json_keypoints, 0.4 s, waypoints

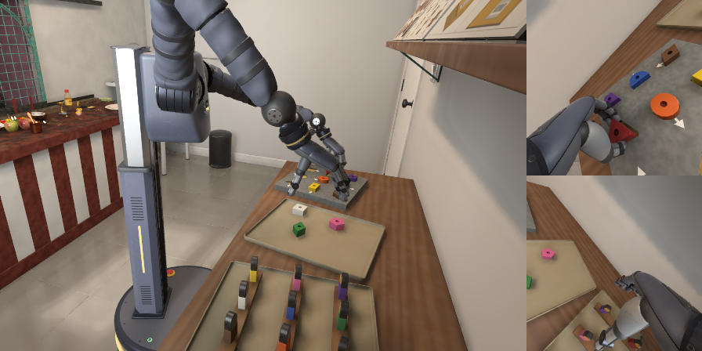R 421 -451 263, 0 0 -100, 100 0 0, 96, tips 15 -12 123, 21 106 124, 4 106 125, -13 107 122, -28 104 102. L 665 249 56, 0 0 -100, -83 56 0, 34, tips 15 -21 124, 25 -70 125, 5 -70 125, -10 -43 56, -22 -42 51. Base. Camera 237 -1157 597, 7 92 -39, 100 -6 5
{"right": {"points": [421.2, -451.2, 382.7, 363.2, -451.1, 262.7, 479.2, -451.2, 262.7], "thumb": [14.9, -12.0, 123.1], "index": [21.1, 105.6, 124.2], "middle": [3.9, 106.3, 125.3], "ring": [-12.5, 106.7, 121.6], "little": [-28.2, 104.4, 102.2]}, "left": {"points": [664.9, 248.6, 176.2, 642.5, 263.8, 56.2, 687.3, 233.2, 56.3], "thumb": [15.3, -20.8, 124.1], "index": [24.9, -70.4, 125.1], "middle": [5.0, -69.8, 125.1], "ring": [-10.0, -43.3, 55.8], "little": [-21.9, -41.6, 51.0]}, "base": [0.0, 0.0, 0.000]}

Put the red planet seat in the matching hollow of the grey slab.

{"right": {"points": [421.1, -451.3, 382.6, 363.1, -451.2, 262.6, 479.1, -451.3, 262.6]}, "left": {"points": [664.4, 243.9, 169.2, 648.2, 255.2, 49.2, 680.9, 232.9, 49.2], "thumb": [16.4, -42.0, 119.1], "index": [22.7, -59.7, 122.4], "middle": [5.5, -58.9, 121.3], "ring": [-10.1, -43.5, 55.7], "little": [-21.5, -41.6, 50.9]}}
